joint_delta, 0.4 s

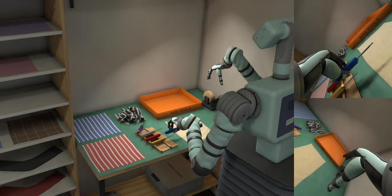R joints 47 28 -15 116 83 -146 95, 505 -168 289, 0 0 -100, 100 0 0, 81, tips 13 -10 103, 18 89 104, 3 90 105. L joints 14 14 -28 103 -2 -63 58, 509 118 63, 38 -1 -92, -92 4 -38, 11, tips 13 -27 104, 17 -51 105, 3 -51 105. Torso joints 284. Base. Camera -649 1158 1013, 72 -53 -44, -59 -81 2

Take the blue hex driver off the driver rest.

L600487418401465504599489t501484495i500510496m500505497
